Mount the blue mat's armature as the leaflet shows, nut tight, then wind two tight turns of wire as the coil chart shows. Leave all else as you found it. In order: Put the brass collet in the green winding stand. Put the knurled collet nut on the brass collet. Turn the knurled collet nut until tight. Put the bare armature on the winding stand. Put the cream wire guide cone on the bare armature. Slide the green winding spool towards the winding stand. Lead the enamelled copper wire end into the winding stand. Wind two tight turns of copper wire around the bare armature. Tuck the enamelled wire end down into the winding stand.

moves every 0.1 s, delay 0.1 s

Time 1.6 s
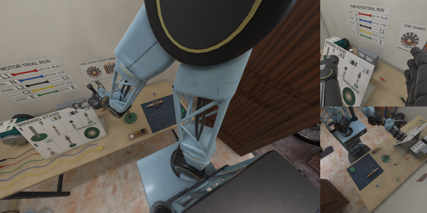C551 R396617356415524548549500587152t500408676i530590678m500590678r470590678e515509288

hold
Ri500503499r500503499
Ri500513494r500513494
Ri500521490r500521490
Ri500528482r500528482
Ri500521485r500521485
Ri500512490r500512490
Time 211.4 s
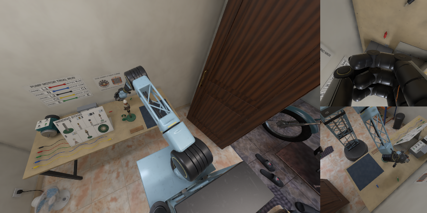C551 R378726454427568500534537414000t500509657i530475624m500482618r470475619e467601379

R524486515495512501500
R523484511498510502500
R514479503507504503500
R503473494515497503500
R497471487519493503500e502470488
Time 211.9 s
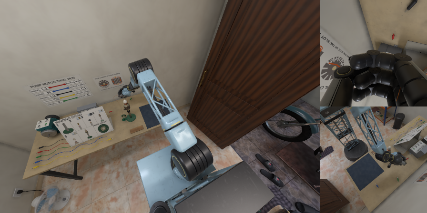C552 R386717458424563514521544413000t500509657i530476624m500482618r470475619e475588379

R497472485519492503500e494472483
R499473483519493502500
R501473481519494502500
R502474479519495502500
R502476477519496502500
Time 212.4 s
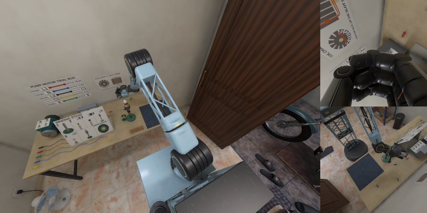C552 R386703448418551526525573436000t500509657i530476624m500482618r470475619e473573370

R503479474518497501500
R504481472518499501500
R504485471518501500500
R504488471517503499500
R504493479511503499500
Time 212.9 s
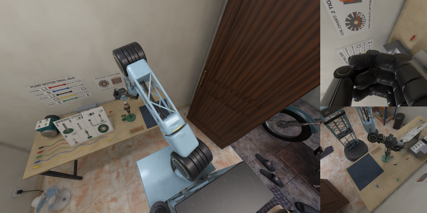C552 R388693434418539541525590464000t500509657i530475624m500482618r470475619e466563357

hold
hold
R500500501500500500500
hold
hold
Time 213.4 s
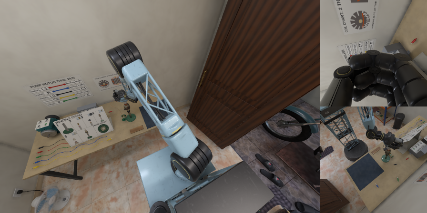C551 R389693432418537544524591467000t500509657i530475624m500482618r470475619e464563355

hold
hold
R501495500
R502491501
R503489502
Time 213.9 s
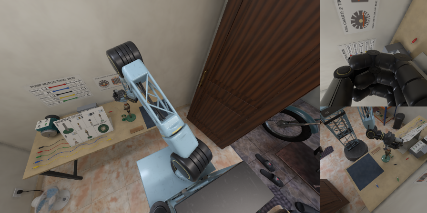C552 R389691432418537544524591467000t500509657i530475624m500482618r470475619e465562355

R503489502
R503489503
R503488502
R503488502
R503490502
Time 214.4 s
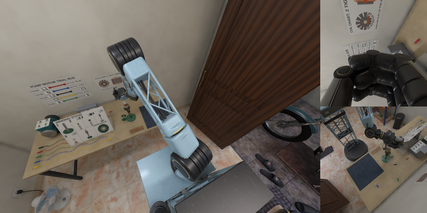C552 R391685434418536544523592468000t500509657i530475624m500482618r470475619e467558353

R502495501
hold
hold
hold
hold
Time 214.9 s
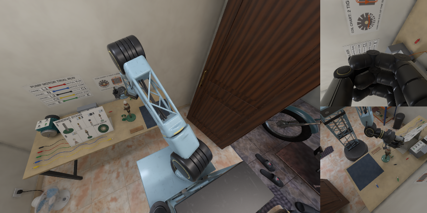C551 R391684434418537544524591467000t500509657i530475624m500482618r470475619e468557353

hold
hold
hold
hold
hold
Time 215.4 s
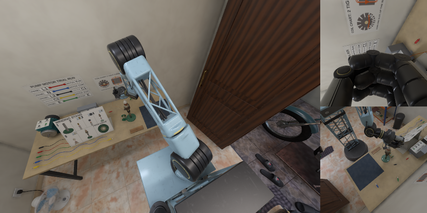C552 R391684434418537544524591467000t500509657i530475624m500482618r470475619e468557353

hold
hold
hold
hold
hold
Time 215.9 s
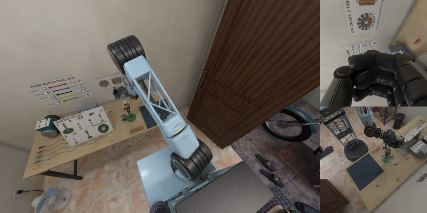C552 R391684434418537544524591467000t500509657i530475624m500482618r470475619e468557353

hold
hold
hold
hold
hold
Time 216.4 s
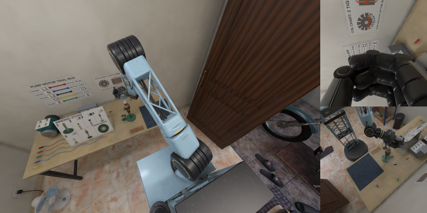C552 R391684434418537544524591467000t500509657i530475624m500482618r470475619e468557353

hold
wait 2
Rt500491507i500503507
Rt500490505i500504508
Rt500487507i500504508
Rt500488506i500505508m500495499
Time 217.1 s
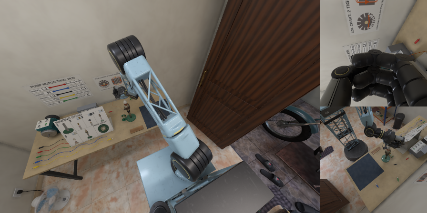C552 R391684434418537544524591467000t500500662i530478630m500478619r470475619e468557353

Rt500488505i500505508m500496500
Rt500489504i500505508
Rt500490503i500506507
Rt500490502i500506507
Rt500490501i500506507
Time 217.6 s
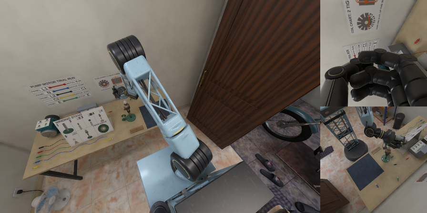C552 R391684434418537544524591467000t500485668i530486641m500475619r470475619e468557353

Rt500490501i500507507
Rt500490501i500507507
Rt500490501i500507507
R502499501499499500500t500489501i500508506
R509497505494497498500t500489501i500508506
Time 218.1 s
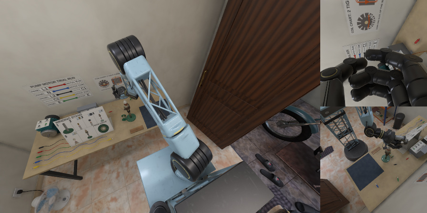C551 R391684434418538543524591467000t500471669i530495652m500475619r470475619e469557353

R518495509489494495500t500489500i500508506
R523494512487493493500t500489500i500508506
R523495513486492493500t500490500i500509506e519493507
R521496513486492493500i500509505e506499503
R519499512485492492500t500495500i500509505e495506502
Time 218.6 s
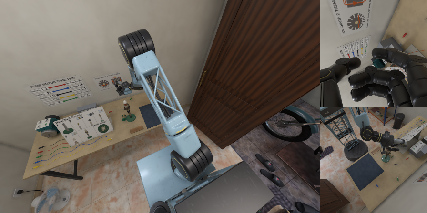C551 R401682439419554523538579452000t500457669i530508660m500475619r470475619e478553357

R517501511483491492500i500507504e489513505
R513504510481490491500i500505504e490520512
R509507510479489490500i500504503
R506510509478488489500i500503503
R503513508478488489500i500503503
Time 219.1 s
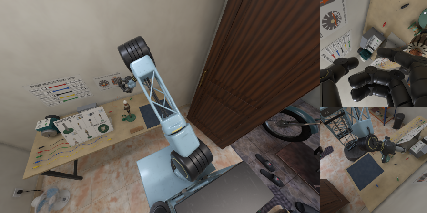C551 R408685444429569487560550438000t500455669i530516666m500475619r470475619e473565364

R500514506479489490500i500503503
R500513505480490491500i500503503
R501511504483491492500i500503503
Ri500503503
R499502500497498500500i500503503
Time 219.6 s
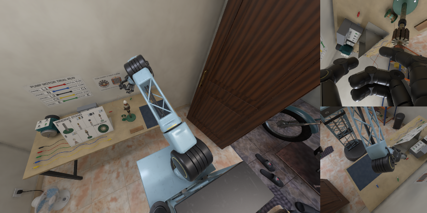C552 R409691445445571456576520438000t500455669i530521671m500475619r470475619e471588376

Ri500503503
Ri500503502
R500501499498503500500i500503502
R498500493492511501500i500503502
R497499488487518503500i500503502
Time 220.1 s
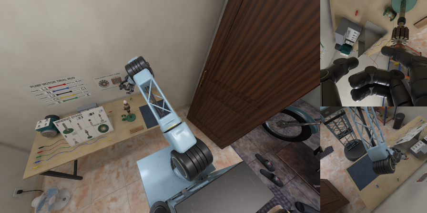C552 R408691444441568455571517432000t500455669i530525674m500475619r470475619e472588377

R497500486484521503500i500503502
R497500486484522503500i500503502
R496500486484522503500i500503502
R496499486484522503500i500503502
R496500486484521503500
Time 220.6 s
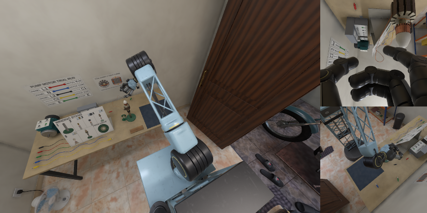C551 R405691437422552466537495407000t500455669i530529677m500475619r470475619e475579375

R496501486484521503500
R496501486484521503500
R496502487486519503500
R494505489491513502500
R492509491495507501500
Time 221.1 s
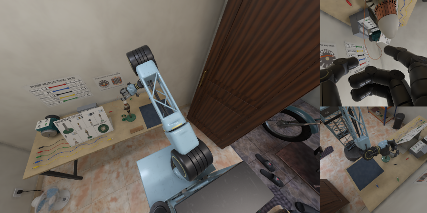C551 R402692430410541484505472404000t500455669i530531678m500475619r470475619e477572372

R490512493498503500500
R490513494
R491514495
R491514496
R490514496
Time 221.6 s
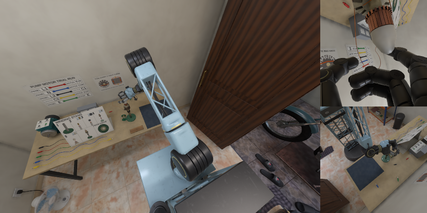C552 R397699427410541485502470405000t500455669i530531678m500475619r470475619e474576372

R491512495
R495506497
hold
hold
hold
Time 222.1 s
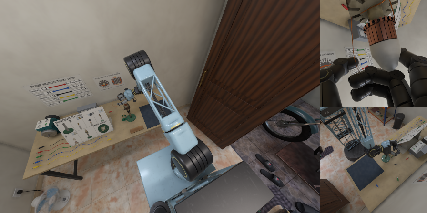C552 R395702426410541485502470405000t500455669i530531678m500475619r470475619e473579373

Rt500509499
Rt500517498
R500500500t500517498
Rt500517497
Rt500516496
Rt500516496
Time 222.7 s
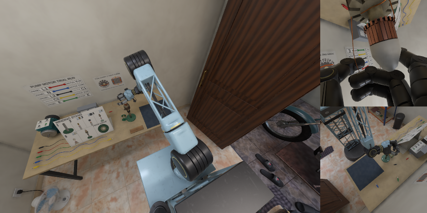C552 R395702426410541485502470405000t500473667i530531678m500475619r470475619e473579373

Rt500516495
Rt500516494
Rt500515494
Rt500514494
Rt500513494
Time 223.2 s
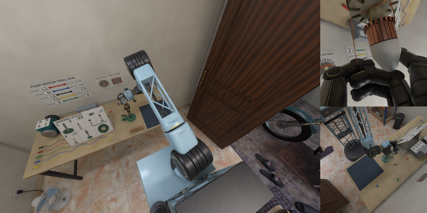C552 R395702426410541485502470405000t500494660i530531678m500475619r470475619e473579373

Rt500512494
Rt500512494
Rt500512494
Rt500512494
Rt500512493
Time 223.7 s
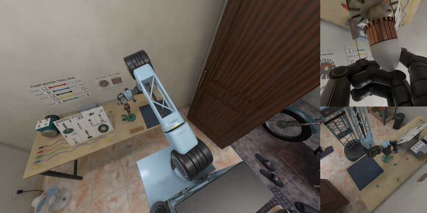C552 R395702426410541485502470405000t500502658i530531678m500478619r470475619e473579373

hold
hold
R497499506494497496500
R495499512489494493500
R494500514488493491500
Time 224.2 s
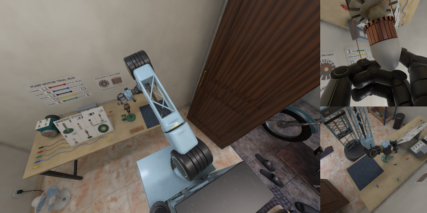C551 R394702428412543480504464407000t500503658i530531678m500479619r470475619e472581374

R496501514490494492500
R497502514495495497500
R498504514501496502500
R499506515504496504500
R499504513504497505500
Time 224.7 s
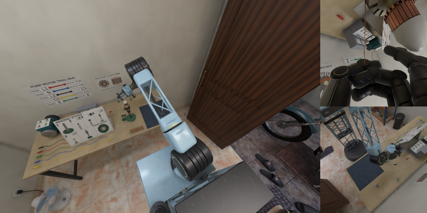C552 R392703435418546467510456411000t500503658i530531678m500479619r470475619e471592378

R499503507503498503500
R500501503
hold
hold
hold
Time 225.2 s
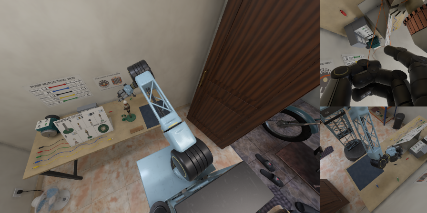C551 R392704438417545467514459410000t500504658i530531678m500479619r470475619e472595380

hold
hold
hold
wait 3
Rt500511492i500495501
Rt500513491i500489497
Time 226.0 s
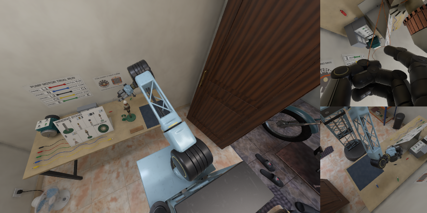C552 R392704438417545467514459410000t500504658i530530678m500479619r470475619e472595380

Ri500489497
Ri500489497
Ri500489496
Ri500489496
Ri500489496
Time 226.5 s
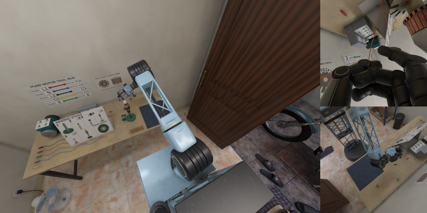C552 R392704438417545467514459410000t500505658i530513673m500479619r470475619e472595380

Ri500490495
Ri500490495
Ri500490495
Ri500490494
Ri500491494
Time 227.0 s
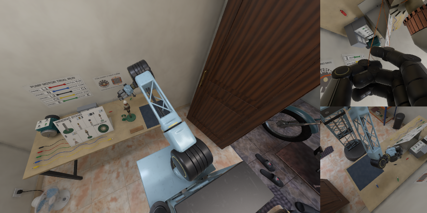C552 R392704438417545467514459410000t500505658i530498666m500479619r470475619e472595380

Ri500491494
Ri500491493
Ri500491493
Ri500492493
Ri500492493
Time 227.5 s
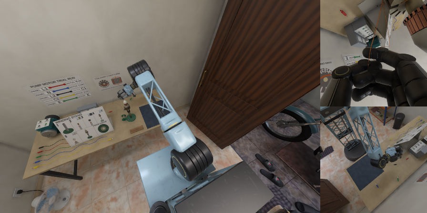C552 R392704438417545467514459410000t500505658i530485656m500479619r470475619e472595380

Ri500492493
Ri500493493
Ri500495494
Ri500497495
Ri500498496
